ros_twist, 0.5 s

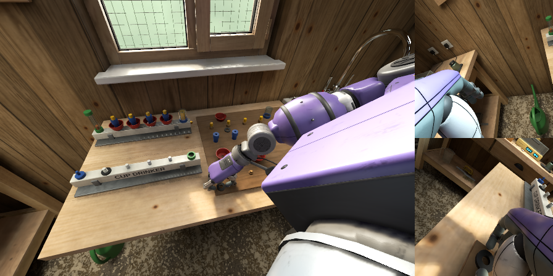R 291 -257 4, 0 0 -100, 50 86 -1, 18, tips 17 24 106, 17 71 107, 6 44 74, -10 41 65. L 399 361 341, 0 0 -100, -100 0 0, 96, tips 15 12 123, 21 -106 124, 4 -106 125, -13 -107 122. Base. Head -44 44. Camera 146 -57 475, 52 -50 -70, -69 -72 0

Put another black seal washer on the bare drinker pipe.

right_twist: {linear: {x: 0.000, y: 0.000, z: 0.000}, angular: {x: 0.00, y: 0.00, z: 0.00}}
right_gripper: {position: 0.010}
right_thumb: {thumb_x: 0.002, thumb_y: 0.010, thumb_z: 0.001}
right_index: {index_x: 0.000, index_y: -0.007, index_z: 0.001}
right_middle: {middle_x: 0.000, middle_y: 0.000, middle_z: 0.000}
right_ring: {ring_x: 0.000, ring_y: 0.000, ring_z: 0.000}
left_twist: {linear: {x: 0.000, y: 0.000, z: 0.000}, angular: {x: 0.00, y: 0.00, z: 0.00}}
left_gripper: {position: 0.096}
left_thumb: {thumb_x: 0.000, thumb_y: 0.000, thumb_z: 0.000}
left_index: {index_x: 0.000, index_y: 0.000, index_z: 0.000}
left_middle: {middle_x: 0.000, middle_y: 0.000, middle_z: 0.000}
left_ring: {ring_x: 0.000, ring_y: 0.000, ring_z: 0.000}
cmd_vel: {linear: {x: 0.000, y: 0.000}, angular: {z: 0.000}}
head: {pan: 0.00, tilt: 0.00}
